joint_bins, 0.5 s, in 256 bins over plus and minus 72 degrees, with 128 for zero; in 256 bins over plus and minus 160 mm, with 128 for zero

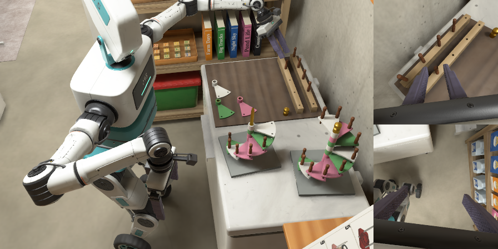R joints -7 112 29 114 -61 99 -147, 338 -380 254, 0 0 -100, 0 -100 0, 128. L joints 84 71 -82 66 -73 58 -34, 611 517 125, 57 -24 -79, -38 -92 0, 36. Torso joints 359. Base. Camera 603 -910 1248, -21 62 -76, 96 26 -6

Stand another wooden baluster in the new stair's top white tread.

128 128 128 128 128 128 128 255 119 121 128 120 132 119 122 47 128 128 128 128
